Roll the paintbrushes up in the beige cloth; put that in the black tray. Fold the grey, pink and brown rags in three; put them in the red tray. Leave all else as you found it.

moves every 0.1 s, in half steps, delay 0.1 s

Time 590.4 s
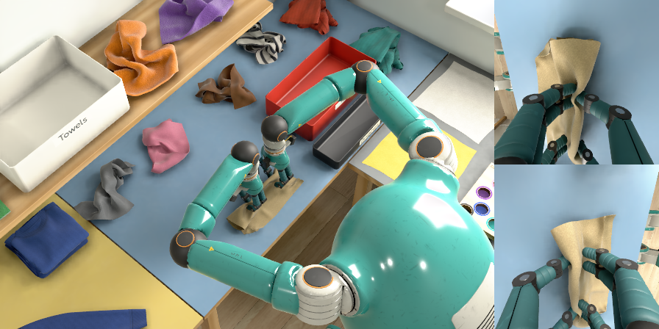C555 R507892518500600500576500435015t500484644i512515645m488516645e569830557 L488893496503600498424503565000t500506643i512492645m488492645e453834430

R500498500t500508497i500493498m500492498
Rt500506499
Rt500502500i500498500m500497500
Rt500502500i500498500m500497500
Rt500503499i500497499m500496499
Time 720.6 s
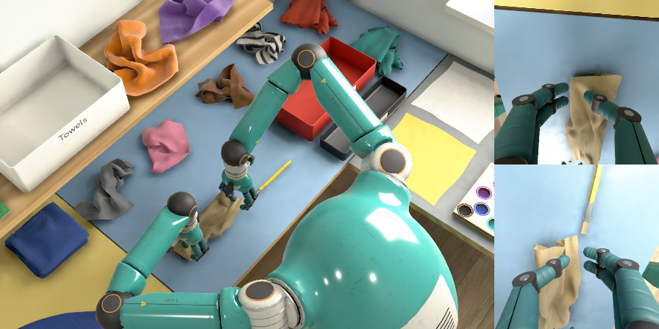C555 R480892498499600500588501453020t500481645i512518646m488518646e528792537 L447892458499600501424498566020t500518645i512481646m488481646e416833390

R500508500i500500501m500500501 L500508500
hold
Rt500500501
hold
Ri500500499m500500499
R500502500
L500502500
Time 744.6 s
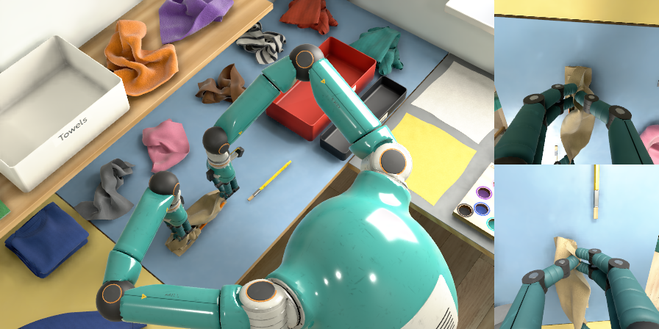C555 R468881502500600500573500431000t500495643i512506645m488506645e526791536 L437881468500600500425500566000t500506643i512493645m488492645e416828397

R479488520 L482492517
R478490519 L481492515
R478492519 L479492516
R478494519 L480494518
R477498520 L480500518
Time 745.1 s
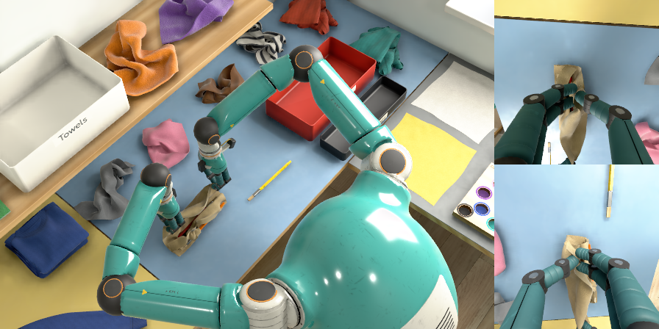C555 R463878508500600500573500431000t500495643i512506645m488506645e525792535 L432879472501600500424500566000t500506643i512493645m488492645e416827400

R477504520 L480506518499500503500
R478508519e488510495 L480508518
R478508519e487508493 L478508519
R477508520e488512495 L478508519
R477508520e489516497 L480508518
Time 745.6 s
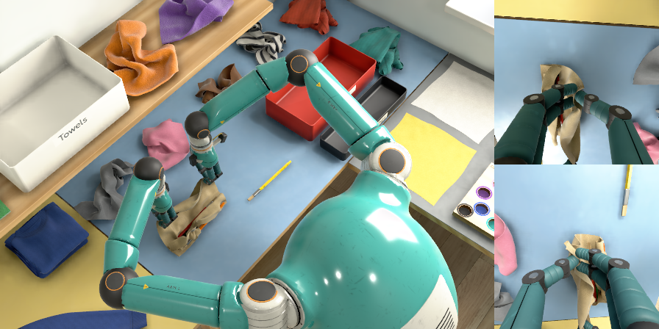C555 R456879513500600500573500431000t500495643i512506645m488506645e522795534 L426880477500600500425500566000t500506643i512493645m488492645e417828404

R478510519e488514495 L482510517
R478512519 L482510517
R478516519 L481512515
R480518518 L483516514
R481520515 L484520513
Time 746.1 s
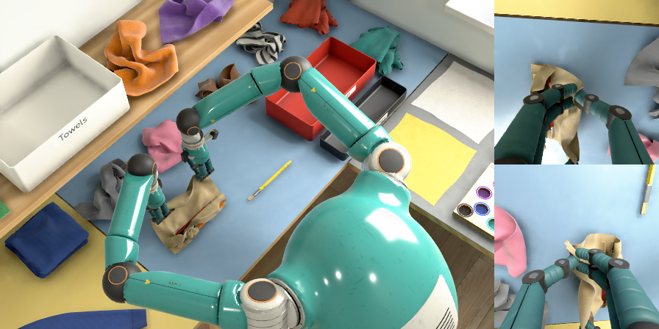C555 R451883518501600500573500431000t500495643i512506645m488506645e518800533 L421883482500600500425500566000t500506643i512493645m488492645e418830408

R483520514 L484520513
R483520514 L484520513
R483520514 L484518513
R486516512 L488514511
R491512509 L490510508
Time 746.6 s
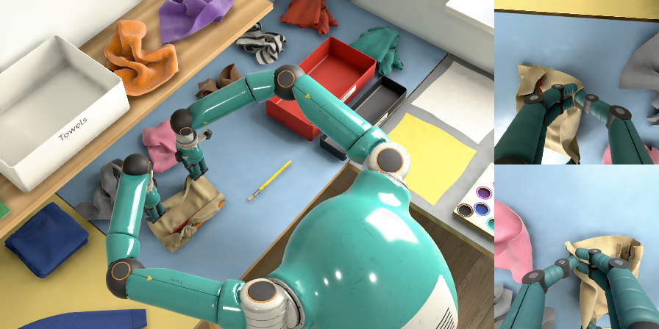C555 R446888522501600500573500431000t500495643i512506645m488506645e515806531 L417888485500600500425500566000t500506643i512493645m488492645e419832411

R495506503 L496506505
hold
hold
hold
hold
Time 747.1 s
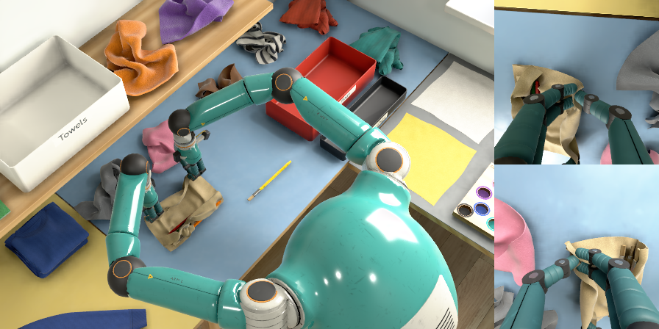C555 R445889523500600500573500431000t500495643i512506645m488506645e514807531 L416890486499600500425500566000t500506643i512493645m488492645e419832412

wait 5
R499502503 L500502500
R497506504498498501500 L498504501
R497510504 L497506504499500498500
R496514505500500500500 L496508505
R496514505 L495510503
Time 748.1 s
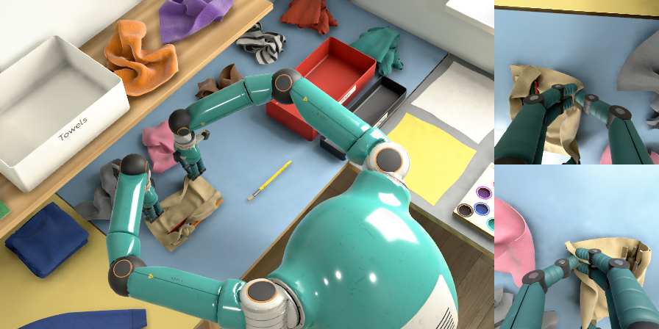C555 R444891524500600500573500432000t500495643i512506645m488506645e514808531 L416891487500600500425500566000t500506643i512493645m488492645e420833413

R496514505 L495510503
R496514505 L496510505
R496514505 L496510505
R496514505 L496510505
R496514505 L496508505
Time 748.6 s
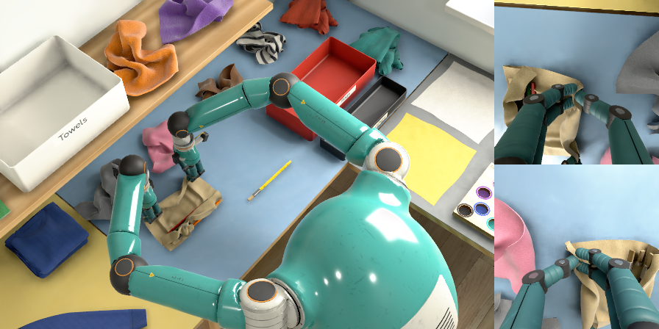C555 R443895525500600500573500432000t500495643i512506645m488506645e513811530 L414893488500600500425501566000t500506643i512493645m488492645e420834414

R496510505 L496506502
R497506504 L496504502
hold
hold
L500500500
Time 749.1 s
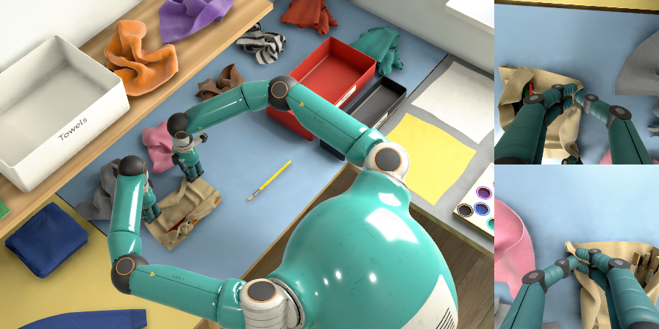C555 R443896526500600500573500432000t500495643i512506645m488506645e512813530 L414894488500600500425500566000t500506643i512493645m488492645e420834414

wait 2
R498500501t500506498i500494498m500495498
R496500502t500498501i500501500m500502500
R496502502t500492502i500506501m500506501
R495500503t500490502i500508501m500508501
R496500505t500490502i500508501m500508501
R494500506m500506501
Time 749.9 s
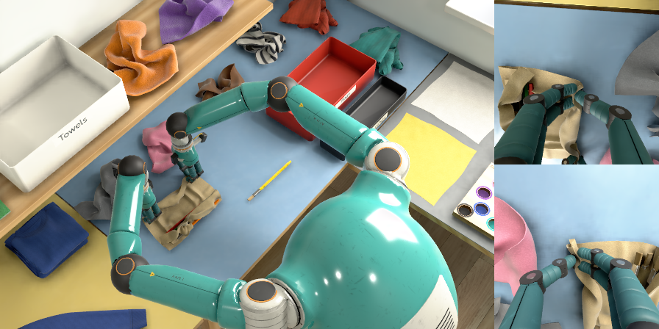C555 R442896526500600500573500432008t500487645i512512646m488512646e512813529 L414894488500600500425500566000t500506643i512493645m488492645e420834414

R492502507t500495501i500505501m500505501
R490500508t500496500i500505500m500505500
R490500508t500496500i500505500m500504500
R492500507t500497500m500503500
R492500507t500496500i500504500m500504500
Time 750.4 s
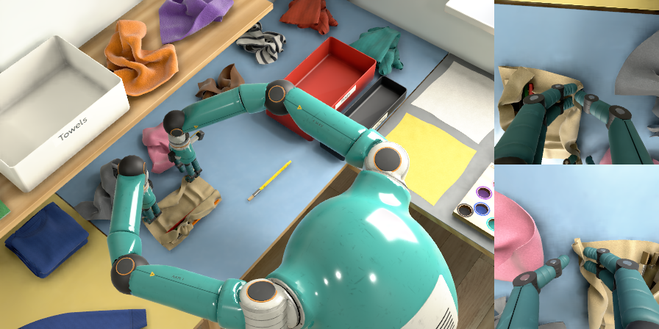C555 R439896528500600500573500432023t500479646i512519646m488519647e510815528 L414894488500600500425500566000t500506643i512493645m488492645e420834414

R494500506
R495500503
R498500501
hold
hold
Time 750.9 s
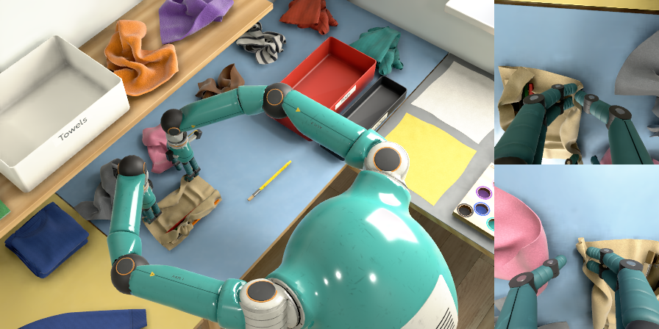C555 R438896529500600500573500432029t500476646i512523646m488523647e509816527 L414894488500600500425500566000t500506643i512493645m488492645e420834414

hold
R502490499499498503500t500499500i500501500m500501500
R504478498499496503500t500497500i500503500m500503500
R509468495500496500500m500503500
R512464489500496500500t500496500i500504500m500504500
R518466483500496500500t500495500i500505500m500505500
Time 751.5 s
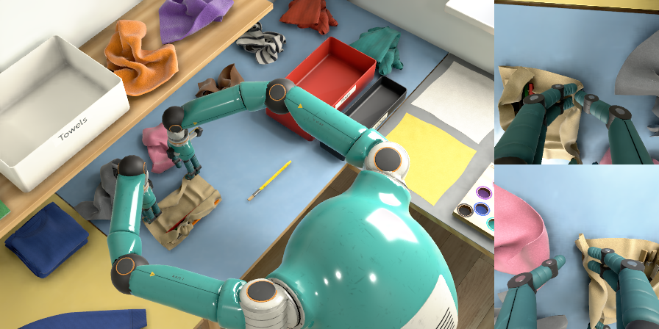C555 R440892528499600500575500434035t500474646i512525647m488525647e512811529 L414894488500600500425500566000t500506643i512493645m488492645e420834414

R524472478
R530480475t500493500i500508500m500508500
R532482471t500497500i500504500m500504500
R533484468t500491500i500509500m500509500
R531484469t500496500i500503500m500504500e520468507
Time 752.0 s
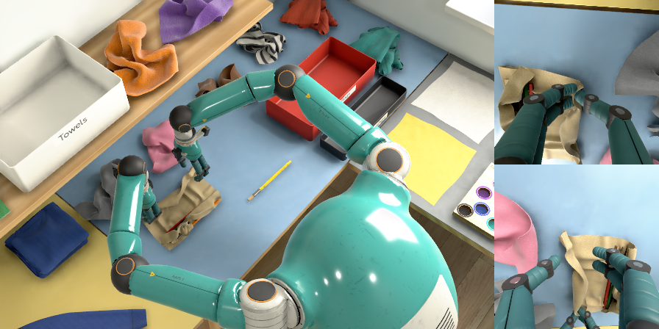C555 R447885522499600500576501435049t500466646i512533647m488533647e518803533 L414894488500600500425500566000t500506643i512493645m488492645e420834414

R531488469t500489500i500510500m500510500
R531492465t500497500i500504500m500503500
R527498462t500490500i500511500m500510500
R525502462t500497500i500504500m500504500
R526506461t500490500i500510500m500511500
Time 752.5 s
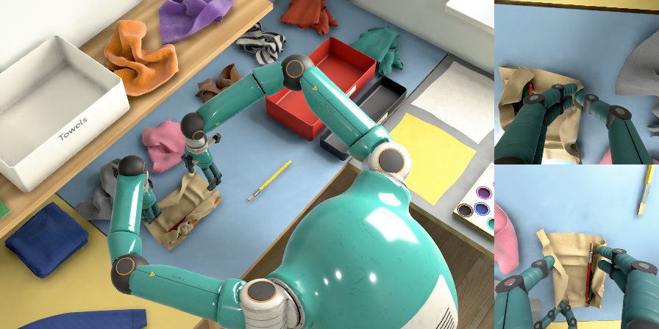C555 R455883512499600500576501435071t500455646i512544647m488543647e521797534 L414894488500600500425500566000t500506643i512493645m488492645e420834414

R526506461t500496500i500504500m500504500
R525506462t500490500i500510500m500510500
R525506462t500496500i500504500m500503500
R518506467t500492500i500508500m500508500
R513504477
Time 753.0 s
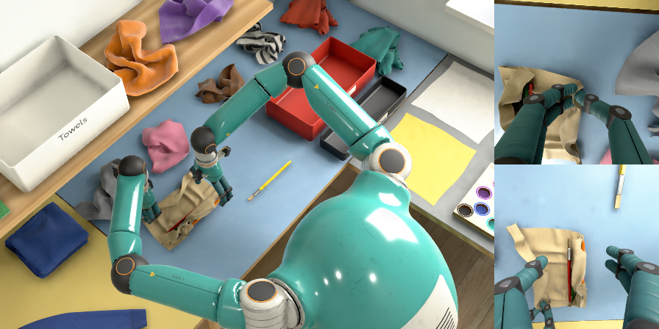C555 R461884501499600500576501435090t500446646i512553647m488553647e521795533 L414894488500600500425500566000t500506643i512493645m488492645e420834414

R507502487
R503500496
hold
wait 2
Rt500497500i500503500m500503500
Rt500492500i500508500m500508500
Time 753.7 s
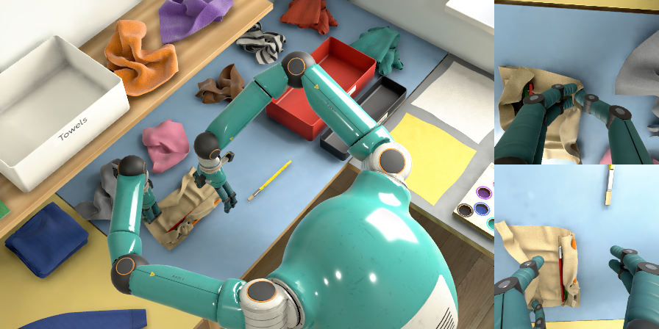C555 R463885499499600499576500435101t500440646i512558647m488558647e521794533 L414894488500600500425500566000t500506643i512493645m488492645e420834414

Rt500489500i500512500m500512500
Rt500490500i500511500m500513499
Ri500509499
Rt500495500
Ri500502500m500501500
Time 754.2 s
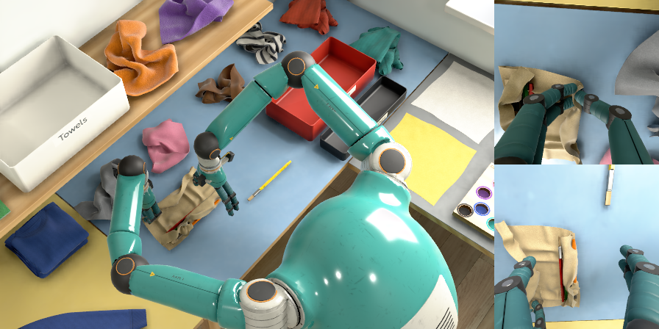C555 R463885499499600499576500435126t500427646i512574646m488574646e521794533 L414894488500600500425500566000t500506643i512493645m488492645e420834414

hold
R503500501t500504499i500495500m500495500 L500502500
R512500505t500512499i500488500m500487500 L496510502
R523500513i500488500m500488500 L494516506
R537500521502502499500t500510500i500489500m500488500e527486515 L496512505t500496498i500504498m500505498
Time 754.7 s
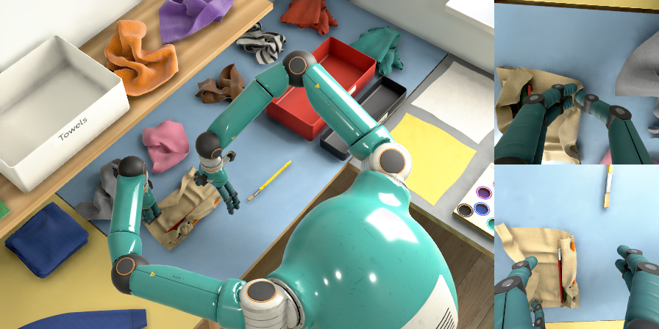C555 R465885500499600499576500435111t500435645i512564647m488563647e523794534 L413896489500600500425500566000t500506643i512493645m488492645e421835415

R546500525t500507500i500489500m500488500e537484521 L497504504t500503501i500498500m500499500
R551500527t500506500i500489500m500488500e544486526 L496500505t500508502i500495501m500495501
R552500529t500505500i500489500m500488500e547490527 L495498507t500510503i500492502m500493502
R552500529t500506500i500489498m500488495e546494525 L494500506t500509502i500493501m500493501
R552502529499502498500t500508500i500489493m500488490e547494524 L492500507i500495501m500495501
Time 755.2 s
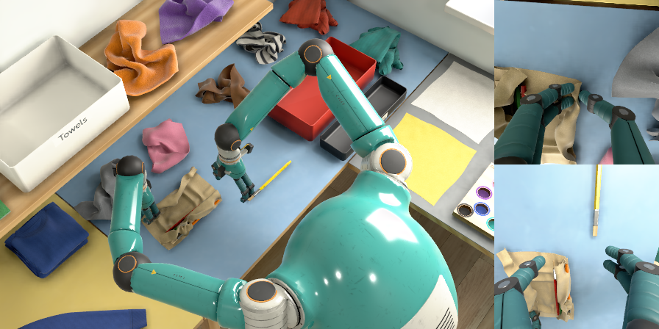C555 R479885508499600500575501434084t500445646i512547646m488545646e535790541 L412897490500600499425501566011t500515645i512486647m488486647e421836416

R552500529t500509500i500488488m500487485 L489498508t500504500i500496500m500495500
R553502530t500509497i500488486m500489488 L490500510t500503500i500496500m500496500
R552500529502502499500t500509494i500489491m500489494 L488502511t500504500i500496500m500496500
R552500529t500509490i500489495m500490498 L486502512i500496500m500497500
R552500529t500512487i500490498m500488499 L485500510t500504500i500495500m500496500
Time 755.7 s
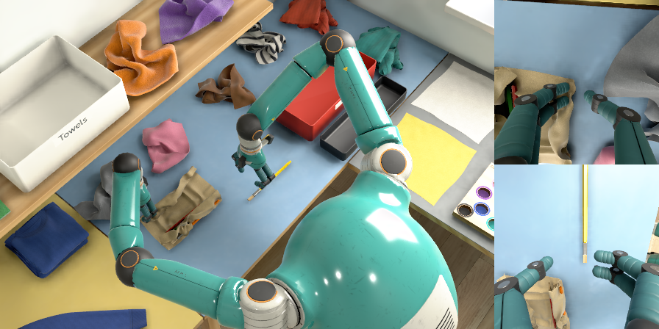C555 R493885515500600500574501433050t500460640i512528631m488526631e549789547 L408897493500600500425501566023t500521646i512480647m488481647e423835420

R548502526t500511490i500489500m500495500 L488498511t500503500
R529500516t500509494i500495500m500495500 L493500508i500498500
R510500506t500506498i500495500m500497500
Rt500505500 Lm500499500
Rt500506500
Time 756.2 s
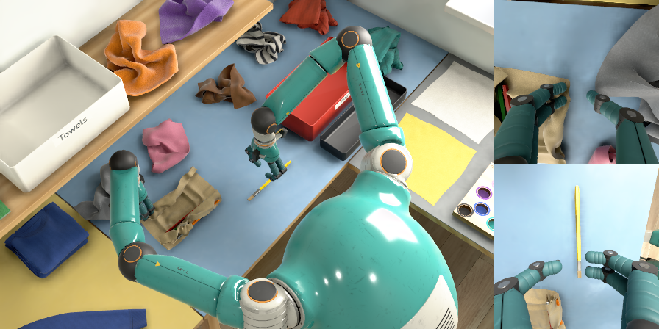C555 R500885519500600500574500433028t500473630i512518631m488518630e557790549 L407897494500600500425500566029t500524646i512477647m488477647e424835422

Rt500507500
Rt500506500
Rt500501500 L500498500t500502500i500499500m500499500
R501504502t500501498i500498499m500498499 L499492498
R505506504t500502500i500499500m500500501 L497482499t500503500i500497500m500497500
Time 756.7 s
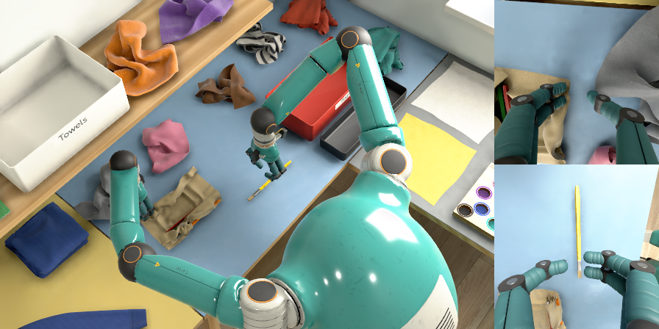C555 R500885519500600500574500433020t500479629i512517630m488517630e557790549 L407896494500600500425500566031t500525646i512477647m488476647e424835422

R508510507499502498500t500502500m500499500 L496470502t500503500i500497500
R510512506t500504499i500498499m500497499e503500501 L496462500502500499500i500497500m500497500
R510514506t500501500i500501500m500501500 L499462494t500505500i500495500m500495500
R509512504m500501500 L502468487t500502500i500497500m500497500
R505510502 L508476477t500509500i500491500m500491500
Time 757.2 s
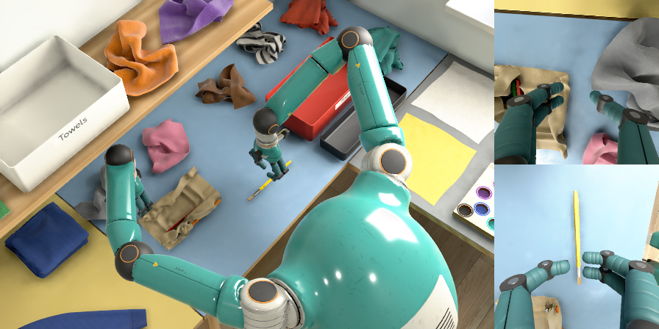C555 R502888520501600500574499432017t500482629i512516630m488516630e558791550 L406887493500600501425500566041t500530646i512471647m488471647e422830420

R501510502 L512482468t500502500i500497500m500497500
R500510500 L515486465t500510500i500490500m500490500
R500508500 L514486463t500503500i500497500m500497500
R500508500 L514486463t500510500i500490500m500490500
R500508500 L516488462t500503500i500497500m500497500
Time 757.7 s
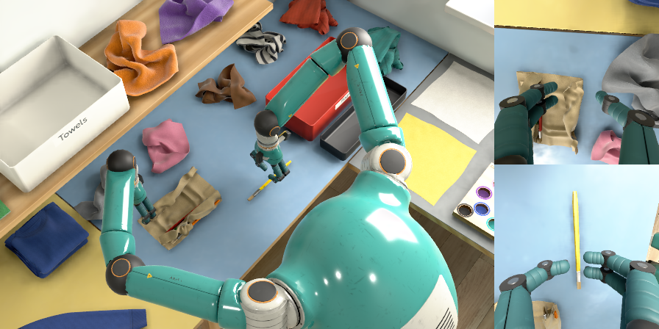C555 R502891521501600500574499432018t500482629i512517630m488517630e557792550 L410883484500600501425500566059t500539646i512463647m488463647e418829409

R500508500 L518490463t500510500i500490500m500490500
R500508500 L519492464t500503500i500497500m500497500
R500508500 L520496466t500510500i500490500m500490500
R500508500 L523500467t500504499i500496499m500496499
R500508500 L526504468t500511499i500489499m500489499
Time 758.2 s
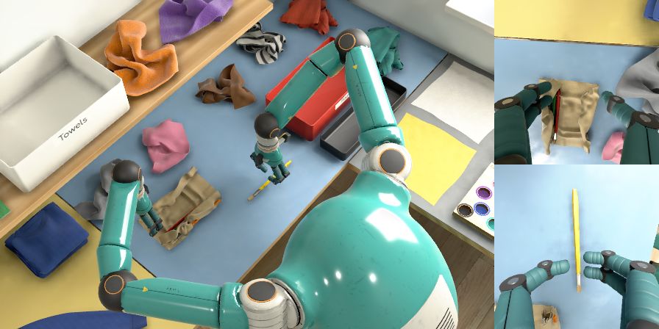C555 R502893521501600500574499432018t500482629i512517630m488517630e556793550 L415881474500600501425500566080t500549646i512452647m488452647e416828399

R500506500 L526504468t500505500i500497499m500497499
R500506500 L526504468t500510500i500490500m500490500
R500508500 L526504468t500505501i500499500m500499500
R500508500 L526506468t500507500i500491500m500491500
R500508500 L526506468t500502500i500499500m500499500
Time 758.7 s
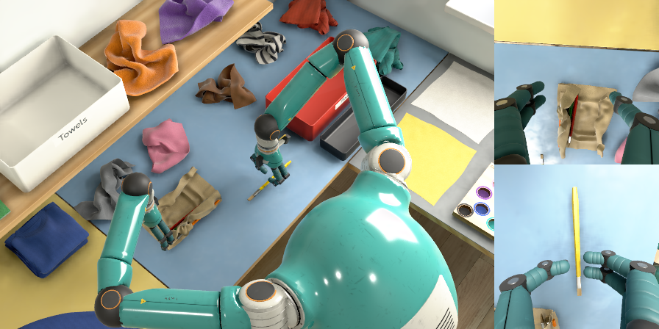C555 R502895521501600500574499432018t500482629i512517630m488517630e555794551 L423883465500600501424500566099t500560646i512444647m488444647e415828391

R500506500 L522504474t500507500i500491500m500491500
R500504500 L516502480t500514500i500485500m500485500
Lt500512500
L503502496
L500500500t500502500i500498500m500498500
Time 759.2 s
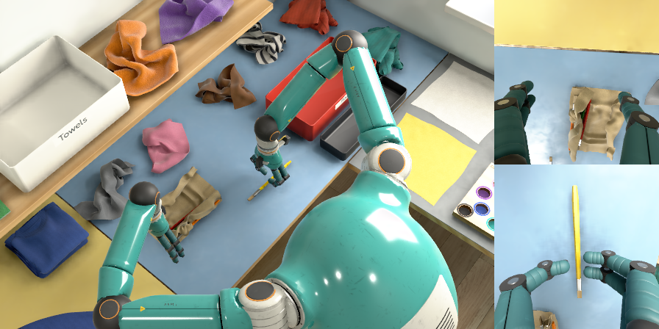C555 R502896521501600500574499432018t500482629i512517630m488517630e555795551 L426883461501600500425500566126t500574646i512427647m488427647e415828387

hold
hold
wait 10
R500504500
R502508499500502500500
R502514499
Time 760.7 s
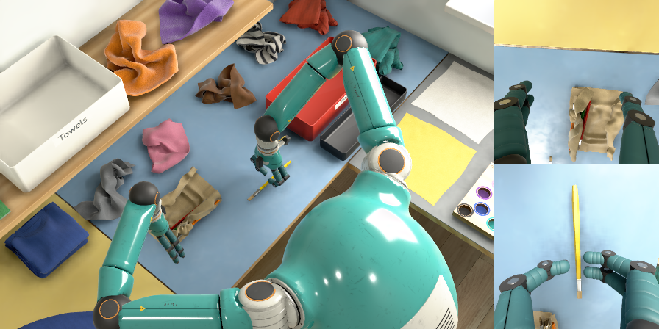C555 R502897521501600500573499432018t500482629i512517630m488517630e555795551 L426883461501600500425500566126t500575646i512426647m488426647e415828387

R502516499501502502500
R502514499
R502510499
R500506500
hold
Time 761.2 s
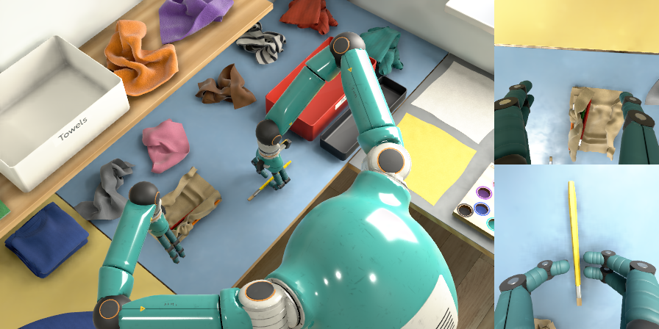C555 R503900520500600500573500431018t500482629i512517630m488517630e554797551 L426883461501600500425500566126t500575646i512426647m488426647e415828387

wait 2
R500502500
R500504500
R500506500
R500506500
R500508500
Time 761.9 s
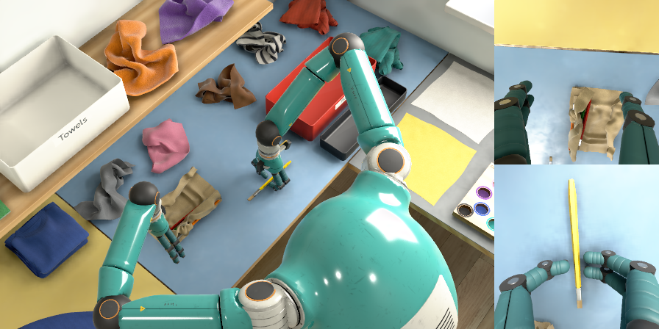C555 R503901520500600500573500431018t500482629i512517630m488517630e553798551 L426883461501600500425500566126t500575646i512426647m488426647e415828387

R500508500
R500506500
R500500500
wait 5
Rt500502500i500498500m500498500
Rt500505500i500495500m500496500
R500502500
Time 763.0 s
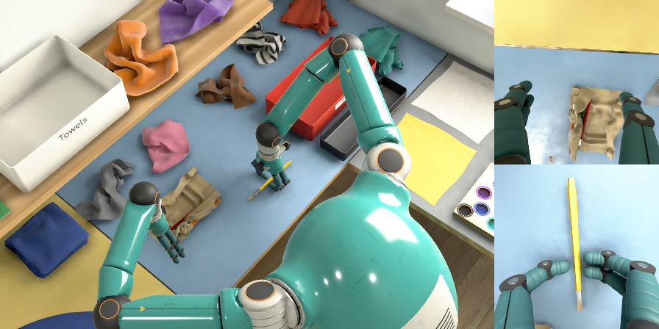C555 R503902520500600500573500431016t500483629i512516630m488516630e553798551 L426883461501600500425500566126t500575646i512426647m488426647e415828387

Rt500504500i500495500m500496500
R500502500t500503501i500496501m500496501
Ri500496501m500496501
Rt500498500i500501500m500498500
Rt500500499i500499499m500499499
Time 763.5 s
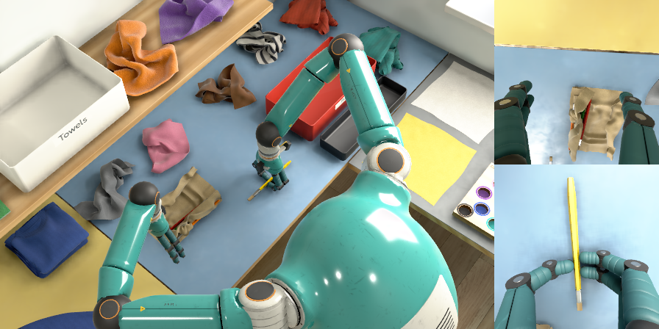C555 R503902520500600500573500431007t500487630i512511631m488511631e553798551 L426883461501600500425500566126t500575646i512426647m488426647e415828387

Rt500502498i500498498m500499498
Ri500498499m500499499
R500500500t500503499
R500500500m500498500
R500502500
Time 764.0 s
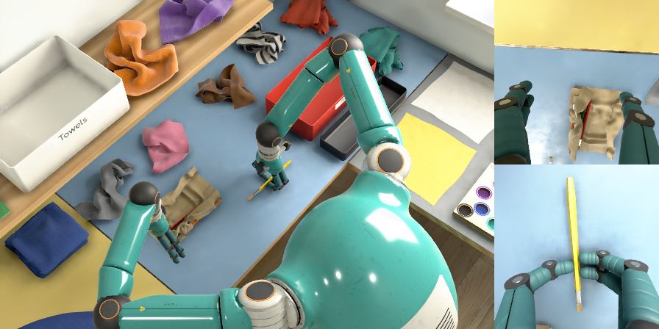C555 R503902520500600500573500431006t500488629i512511630m488511630e553798551 L426883461501600500425500566126t500575646i512426647m488426647e415828387

Ri500498499
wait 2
R500494500
R500486500
R500482500
R500482500
R500482500
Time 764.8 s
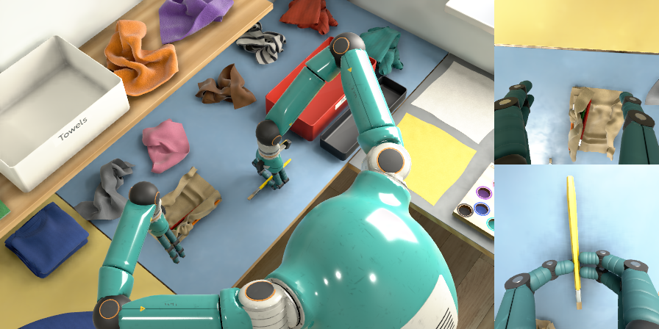C555 R503899520500600500573500431006t500488629i512511630m488511630e554797551 L426883461501600500425500566126t500575646i512426647m488426647e415828387

R500480500
R500480500
R500482500
hold
hold
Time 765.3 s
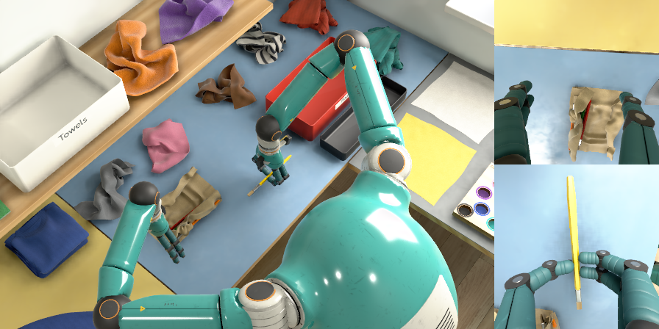C555 R503894520500600500573500431006t500488629i512511630m488511630e557795551 L426883461501600500425500566126t500575646i512426647m488426647e415828387

R500500500
hold
R498498501 Lt500496500i500504500m500504500
R492494498 Lt500488500i500512500m500512500
R483488493 L499502498i500512500
R472480490500502500500i500498500m500497498 L500504496t500491499i500511499m500510499
R464474488 L499506494t500493499i500511499m500510499
